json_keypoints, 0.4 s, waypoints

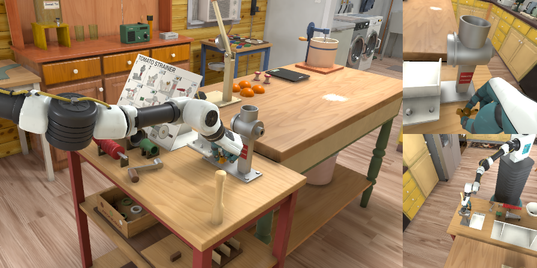R 353 -816 93, 34 19 -92, 34 -94 -7, 5, tips 15 33 124, 16 60 125, 6 45 63, -10 43 55, -22 42 51. Base. Camera -589 -836 620, 90 8 -43, 11 -99 4
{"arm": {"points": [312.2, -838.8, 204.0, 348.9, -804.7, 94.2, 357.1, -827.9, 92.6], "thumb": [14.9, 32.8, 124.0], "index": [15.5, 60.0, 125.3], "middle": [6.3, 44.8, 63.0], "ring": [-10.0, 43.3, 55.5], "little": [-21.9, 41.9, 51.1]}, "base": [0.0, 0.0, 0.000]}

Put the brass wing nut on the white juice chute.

{"arm": {"points": [366.1, -785.7, 236.2, 404.8, -773.1, 122.8, 403.0, -793.0, 121.8], "thumb": [17.0, 51.4, 117.8], "index": [18.6, 42.1, 118.9], "middle": [6.2, 44.9, 63.0], "ring": [-10.1, 43.6, 55.2], "little": [-21.6, 41.9, 51.3]}, "base": [0.2, 0.1, 0.000]}
